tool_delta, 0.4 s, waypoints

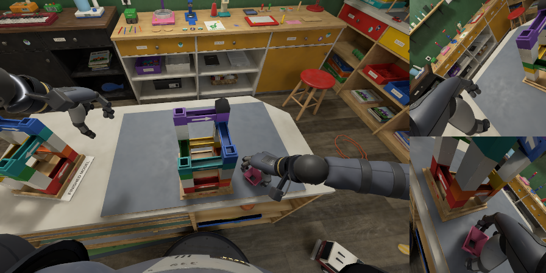R 177 568 250, 0 100 0, -65 0 76, 64, tips 15 7 124, 24 86 126, 6 86 125, -10 40 66, -21 39 60. L -282 340 299, 0 100 0, -25 0 -97, 56, tips 15 -11 125, 24 -83 126, 6 -82 125, -10 -40 66, -22 -39 59. Base. Head 4 53. Camera 611, 0 80 60, 100 0 0

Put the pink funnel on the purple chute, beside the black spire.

R500500512500500500488t500506500i500492500m500492500r500500500l500500500 L499500500500500500501t500500500i500501500m500500500r500500499l500500500 B500500500 E499500
